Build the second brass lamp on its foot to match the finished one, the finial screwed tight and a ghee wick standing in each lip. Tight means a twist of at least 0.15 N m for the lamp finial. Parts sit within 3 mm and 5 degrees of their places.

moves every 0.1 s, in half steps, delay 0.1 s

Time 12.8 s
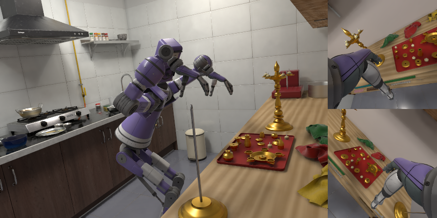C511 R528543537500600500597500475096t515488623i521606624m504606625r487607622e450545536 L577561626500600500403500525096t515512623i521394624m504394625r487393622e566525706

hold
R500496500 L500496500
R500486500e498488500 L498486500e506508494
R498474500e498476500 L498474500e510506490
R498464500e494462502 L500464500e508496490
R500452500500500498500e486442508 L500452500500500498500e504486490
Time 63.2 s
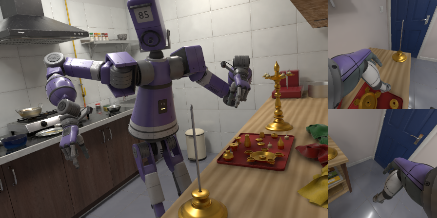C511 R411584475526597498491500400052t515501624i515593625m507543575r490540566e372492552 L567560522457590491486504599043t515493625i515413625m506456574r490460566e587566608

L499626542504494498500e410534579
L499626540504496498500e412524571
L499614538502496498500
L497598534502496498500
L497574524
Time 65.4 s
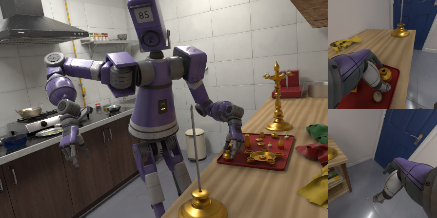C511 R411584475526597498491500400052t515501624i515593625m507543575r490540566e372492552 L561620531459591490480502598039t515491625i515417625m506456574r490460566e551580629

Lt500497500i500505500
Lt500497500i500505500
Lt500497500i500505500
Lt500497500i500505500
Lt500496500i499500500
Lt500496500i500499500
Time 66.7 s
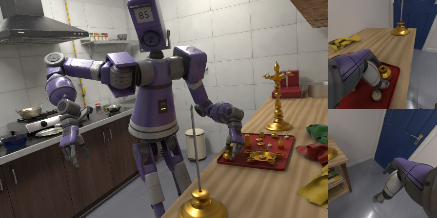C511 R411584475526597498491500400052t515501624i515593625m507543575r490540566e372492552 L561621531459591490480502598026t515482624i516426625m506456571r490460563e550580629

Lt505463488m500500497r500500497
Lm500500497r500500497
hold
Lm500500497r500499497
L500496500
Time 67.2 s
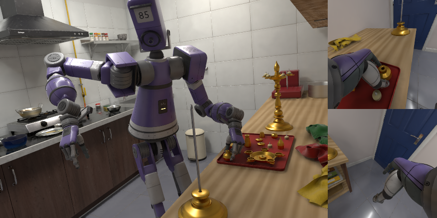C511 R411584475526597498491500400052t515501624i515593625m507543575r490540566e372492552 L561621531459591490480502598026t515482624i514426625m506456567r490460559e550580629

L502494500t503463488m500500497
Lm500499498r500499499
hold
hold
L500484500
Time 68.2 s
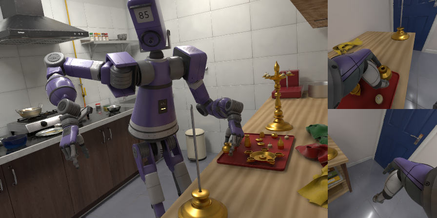C511 R411584475526597498491500400052t515501624i515593625m507543575r490540566e372492552 L561607530459591490480502598026t514482624i514426625m506455563r490458556e557579626

L480410433502518500500
L478412429500518500500
L476418429500518502500
L476420427500518502500
L474420423500516500500
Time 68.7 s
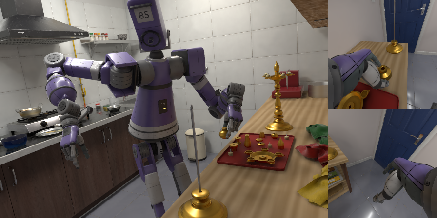C511 R411584475526597498491500400052t515501624i515593625m507543575r490540566e372492552 L555587514458591496495502600026t514482624i514426625m506455563r490458556e570580605

L474420419498514500500e526480371
L472424419498506500500e512478378
L472428421500496500500
L471430417500490500500
L471434417498488500500
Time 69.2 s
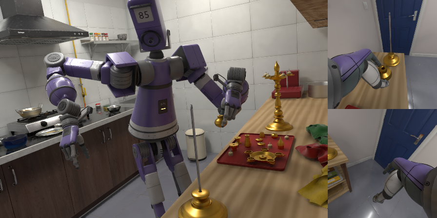C511 R411584475526597498491500400052t515501624i515593625m507543575r490540566e372492552 L548567494458591500503501600026t514482624i514426625m506455563r490458556e576574572

L469434413498488500500
L469438413498488500500
L467436411498488500500e495438416
L469438415498488500500e506426428
L469436415498494500500e516410434
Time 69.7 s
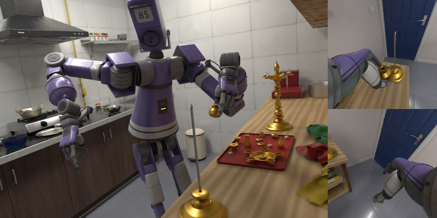C511 R411584475526597498491500400052t515501624i515593625m507543575r490540566e372492552 L540551471458591496493501600026t514482624i514426625m506455563r490458556e573562547

L467438415498504500500e514400440
L467438415498512500500e508392444
L467436413498516502500e488394442
L468440419498518502500e464410443
L470442423498520502500
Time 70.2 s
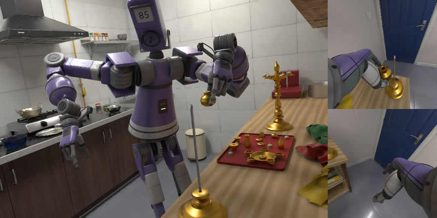C511 R411584475526597498491500400052t515501624i515593625m507543575r490540566e372492552 L530536449458591498497501600026t514482624i514426625m506455563r490458556e574535531

L478458443498516500500
L483472461498510500500
L493484482
L498490492498502502500e500484500
hold
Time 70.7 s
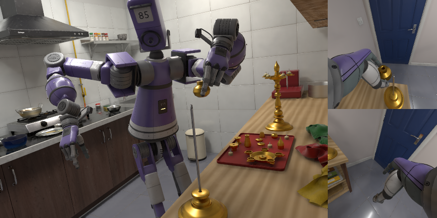C511 R411584475526597498491500400052t515501624i515593625m507543575r490540566e372492552 L525526435458591503509501600026t514482624i514426625m506455563r490458556e563520521

L502496500498500500500
hold
hold
hold
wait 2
L500500500
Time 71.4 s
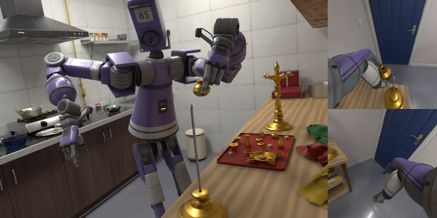C511 R411584475526597498491500400052t515501624i515593625m507543575r490540566e372492552 L525526435458591503510502600026t514482624i514426625m506455563r490458556e564519521

hold
hold
hold
L486500504
L470504505e498504500
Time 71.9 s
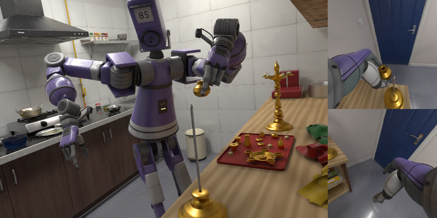C511 R411584475526597498491500400052t515501624i515593625m507543575r490540566e372492552 L524526435458591502510502600026t514482624i514426625m506455563r490458556e564520521

L458508505e500502500
L460510505e498502500
L476516503e498510500
L490520502e500514502
L500522500e502516504
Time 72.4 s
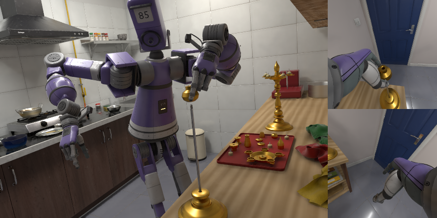C511 R411584475526597498491500400052t515501624i515593625m507543575r490540566e372492552 L516531436458591503510502600026t514482624i514426625m506455563r490458556e563522521

L500514502e502510504
L500508502
hold
hold
hold
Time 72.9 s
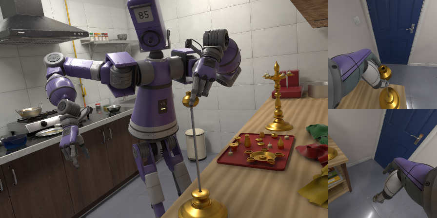C511 R411584475526597498491500400052t515501624i515593625m507543575r490540566e372492552 L516533436458591502510502599026t514482624i514426625m506455563r490458556e563524522

L502514502
L502534502
L502564500
L500584502
L500600502
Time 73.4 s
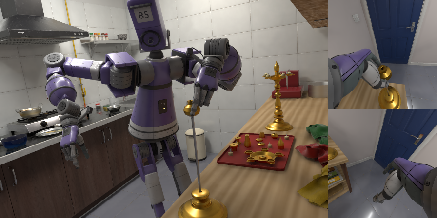C511 R411584475526597498491500400052t515501624i515593625m507543575r490540566e372492552 L516545436458591503510502600026t514481624i514426625m506455563r490458556e564532524

L500604502
L500610502
L500608502
L502606502e493546518
L502608502e491542518
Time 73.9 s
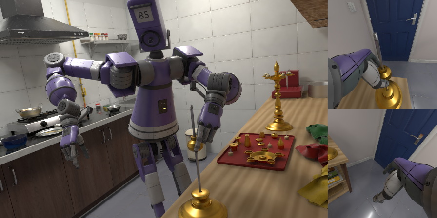C511 R411584475526597498491500400052t515501624i515593625m507543575r490540566e372492552 L516571436458591503510502599026t514481624i514426625m506455563r490458556e563544528

L502604502e486540516
L500602502e480538511
L500586502
L500568502
L500544502
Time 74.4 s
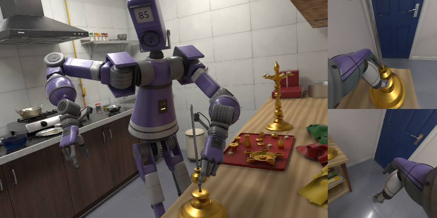C511 R411584475526597498491500400052t515501624i515593625m507543575r490540566e372492552 L516598436458591503510502600026t514481624i514426625m506455563r490458556e558555531

L500532502t502472492i504528492r500499500
L500516502t500490499i501510499
L500506502t500501500i500499500r500501500
Lr500501500
Lt501502500i500499500
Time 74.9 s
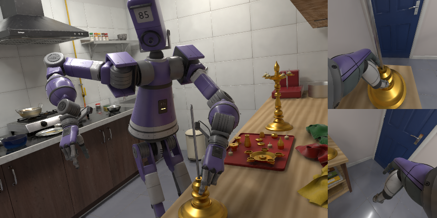C511 R411584475526597498491500400052t515501624i515593625m507543575r490540566e372492552 L516603436458591502510502600029t513483624i514423625m506455563r490458556e556556532

Lt501502500i500499500
Lt501507500i500496500m500500502r500500501
Lt501510500i501489500m500501505r500501505
Lt501507500m500500506
Li501496500m500500506r500501506
Lm500500506r500501505
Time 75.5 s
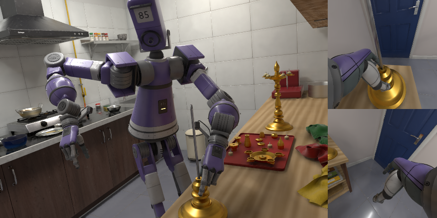C511 R411584475526597498491500400052t515501624i515593625m507543575r490540566e372492552 L516602436458591502510502600042t515492624i515413625m506456567r490459560e556556532

Lm500501505r500501504
Li500501500r500500503
Lt500499500
hold
hold
Le492506500
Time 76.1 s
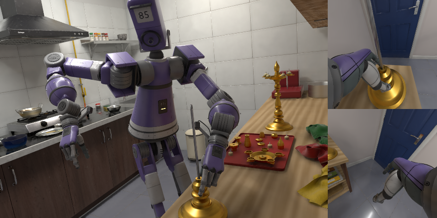C511 R411584475526597498491500400052t515501624i515593625m507543575r490540566e372492552 L516602436458591503510502600042t515492624i515414625m506457574r490460566e556556532

Le484514502
Le478518503
L500500500e480514503
Le488508502
hold
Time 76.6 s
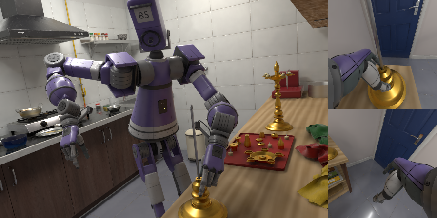C511 R411584475526597498491500400052t515501624i515593625m507543575r490540566e372492552 L516602436458591502510502600041t515492624i515414625m506457574r490460566e553559532

hold
hold
L516494498e514490498
L534486497e530482499
L558470502
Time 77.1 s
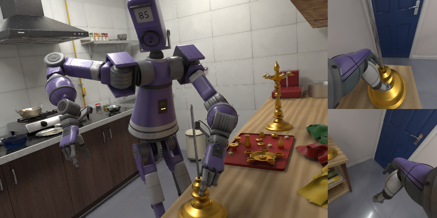C511 R411584475526597498491500400052t515501624i515593625m507543575r490540566e372492552 L517602436458591503510502600041t515492624i515414625m506457574r490460566e553559532

L568454514i500501500
L547426543502502504500
L518410573502502506500
L497404588504500506500t500496500i500505500m500500499r500500499
L491402592504500504500t500501500i500501500m499500500r500501500
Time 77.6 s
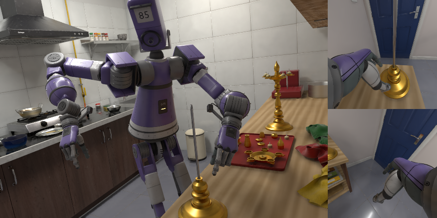C511 R411584475526597498491500400052t515501624i515593625m507543575r490540566e372492552 L529587444456590503510502599041t515492624i515415625m506457574r490460566e567558539

L489404590504502504500t500496500i500505500m500500499r500500499
L489402592504502506500t500501500i500499500m500500501r500500501e547484531
L489400590504502506500
L489400590504502506500t500501500
L489402590504502506500
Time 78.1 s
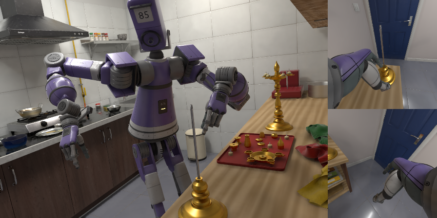C511 R411584475526597498491500400052t515501624i515593625m507543575r490540566e372492552 L527561468453588504510501600038t515490624i515418625m506457574r490460566e580556549

L489400592504502506500i500501500
L489400590506502506500t500499500i500501500
L493402590506502506500
L501406594504502506500t500499500
L513410598504502508500t500498500i500501500
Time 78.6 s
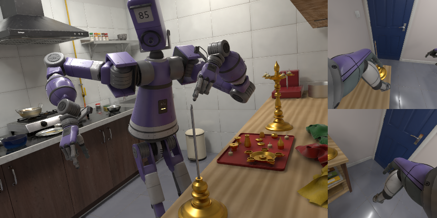C511 R411584475526597498491500400052t515501624i515593625m507543575r490540566e372492552 L524536491449586506510499599038t515490624i515418625m506457575r490460567e588548551

L539428599504496508500t500496500i500505500m500500499r500500499
L565452596506490508500t500498500i500501500m500500499e561464588
L590492577504478506500t500497500i500504500e558486630
L606528555502470504500t500501500i500499500m500500501
L611556531502470502500t500499500m500500501
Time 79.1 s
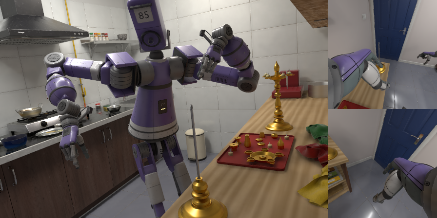C511 R411584475526597498491500400052t515501624i515593625m507543575r490540566e372492552 L540522517444583501498497600033t515486624i515421625m506457574r490460566e602541577

L610572515502472500500i500499500
L608582507502474500500e478546615
L602584507500474498500e467546595
L600590513500474498500t500499500i500501500e459548587
L595590521500472498500e452548579
